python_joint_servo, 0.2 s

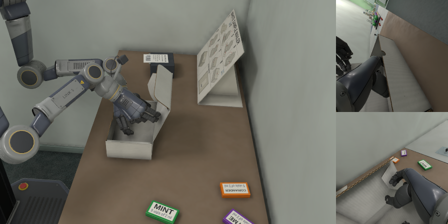R joints 22 46 -79 89 -2 -74 135, 595 -19 165, 54 53 -66, 61 -78 -13, 37, tips 15 21 124, 22 73 125, 6 72 125, -10 40 66, -22 40 59. L joints -41 18 48 80 29 -75 -107, 507 59 18, 43 -3 -90, -3 100 -4, 52, tips 14 -15 124, 22 -81 125, 7 -82 125, -10 -41 64, -22 -40 58. Torso joints 639. Base. Camera 667 -943 895, -1 78 -62, 100 5 4
right.servo_j([0.378, 0.807, -1.374, 1.559, -0.041, -1.293, 2.363])
right.gripper.move(0.037)
right.move_thumb(0.015, 0.021, 0.124)
right.move_index(0.022, 0.073, 0.125)
right.move_middle(0.006, 0.072, 0.125)
right.move_ring(-0.010, 0.040, 0.066)
right.move_little(-0.022, 0.040, 0.059)
left.servo_j([-0.723, 0.322, 0.836, 1.403, 0.511, -1.305, -1.870])
left.gripper.move(0.052)
left.move_thumb(0.014, -0.015, 0.124)
left.move_index(0.022, -0.081, 0.125)
left.move_middle(0.007, -0.082, 0.125)
left.move_ring(-0.010, -0.041, 0.064)
left.move_little(-0.022, -0.040, 0.058)
torso.move(0.639)
base.move(0.000, 0.000, 0.000)

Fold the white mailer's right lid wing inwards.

right.servo_j([0.474, 0.759, -1.448, 1.697, -0.077, -1.334, 2.361])
right.gripper.move(0.036)
right.move_index(0.024, 0.072, 0.126)
right.move_little(-0.021, 0.039, 0.059)
left.servo_j([-0.720, 0.324, 0.833, 1.364, 0.480, -1.276, -1.879])
left.gripper.move(0.056)
left.move_thumb(0.015, -0.012, 0.125)
left.move_index(0.024, -0.083, 0.126)
left.move_middle(0.006, -0.082, 0.125)
left.move_little(-0.021, -0.040, 0.057)
